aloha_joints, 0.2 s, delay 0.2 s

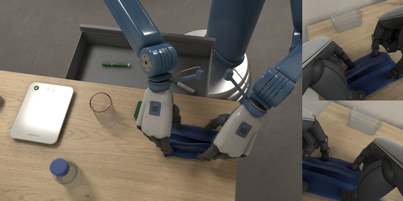R joints 71 -15 -95 67 -129 51 -118, 617 464 923, -17 19 -97, 81 59 -3, 39, tips 22 25 176, 21 109 178, 9 62 105, -14 57 93, -31 56 84. L joints -15 23 33 124 38 -76 32, 544 535 922, 24 -36 -90, -82 -58 1, 46, tips 22 -21 176, 21 -116 178, 9 -62 105, -14 -57 94, -30 -55 85. Torso joints 467. Camera 822 720 1816, -22 -40 -89, -82 57 -5
[-0.253, 0.410, 0.581, 2.162, 0.658, -1.334, 0.559, 0.34, 0.022, -0.021, 0.176, 0.021, -0.116, 0.178, 0.009, -0.062, 0.105, -0.014, -0.057, 0.094, -0.030, -0.055, 0.085, 1.245, -0.264, -1.652, 1.171, -2.256, 0.889, -2.054, 0.29, 0.022, 0.025, 0.176, 0.021, 0.109, 0.178, 0.009, 0.062, 0.105, -0.014, 0.057, 0.093, -0.031, 0.056, 0.084, 0.467]

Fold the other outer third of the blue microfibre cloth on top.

[-0.244, 0.415, 0.578, 2.148, 0.658, -1.333, 0.558, 0.35, 0.021, -0.021, 0.176, 0.021, -0.114, 0.178, 0.009, -0.062, 0.105, -0.014, -0.057, 0.093, -0.030, -0.056, 0.084, 1.242, -0.270, -1.656, 1.157, -2.259, 0.881, -2.058, 0.10, 0.022, 0.042, 0.175, 0.023, 0.094, 0.177, 0.009, 0.061, 0.100, -0.014, 0.057, 0.088, -0.029, 0.057, 0.079, 0.466]
